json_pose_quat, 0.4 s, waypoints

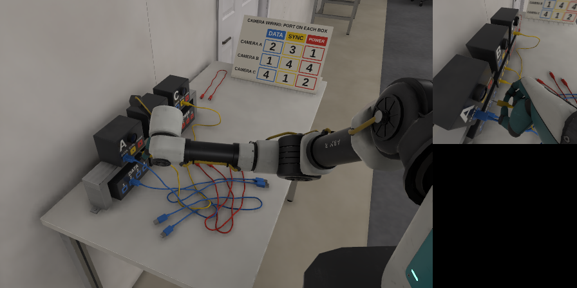R 470 -581 119, 57 1 -82, -41 -86 -29, 2, tips 16 34 106, 19 57 108, 6 45 63, -10 43 56, -22 42 51. Base. Camera 294 130 722, -2 -79 -62, -100 3 1
{"arm": {"position": [0.470, -0.581, 0.119], "rotation": [0.082, -0.922, 0.248, -0.287], "gripper": 0.002, "thumb": [0.016, 0.034, 0.106], "index": [0.019, 0.057, 0.108], "middle": [0.006, 0.045, 0.063], "ring": [-0.010, 0.043, 0.056], "little": [-0.022, 0.042, 0.051]}, "base": [0.000, 0.000, 0.000]}

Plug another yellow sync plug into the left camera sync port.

{"arm": {"position": [0.478, -0.586, 0.120], "rotation": [0.083, -0.924, 0.263, -0.264], "gripper": 0.000, "thumb": [0.018, 0.039, 0.104], "index": [0.020, 0.051, 0.105], "ring": [-0.010, 0.042, 0.056]}, "base": [0.000, 0.000, -0.001]}
